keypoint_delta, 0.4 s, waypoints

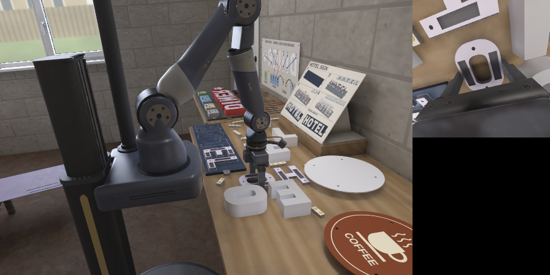R 142 523 850, 0 100 0, 15 0 -99, 89. Base. Camera 540, -3 38 92, 100 7 0

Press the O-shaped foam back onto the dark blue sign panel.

R469466553504501481500499514 B500500500
